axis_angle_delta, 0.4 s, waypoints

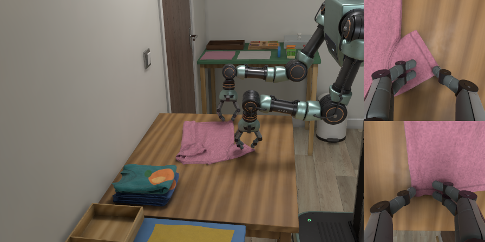R 565 -160 34, 5 14 -99, 100 3 5, 30, tips 0 -24 145, 12 22 146, -12 23 147. L 472 137 33, 6 -27 -96, -100 -3 -6, 30, tips 0 24 145, 12 -23 147, -12 -23 147. Base. Camera 488 1775 861, 15 -91 -39, -99 -13 -7

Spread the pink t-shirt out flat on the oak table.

right position: 0.2 0.0 -1.7; rotation: 0.07 0.99 0.14 0.2; gripper: 3.0; thumb: 0.0 0.0 0.1; index: 0.0 0.0 0.0; middle: 0.0 0.0 0.0
left position: 0.1 0.0 -1.6; rotation: 0.08 -0.75 0.66 1.3; gripper: 3.1; thumb: 0.0 0.1 0.0; index: 0.0 -0.1 0.0; middle: 0.0 -0.1 0.0
base: 0.0 0.0 0.0
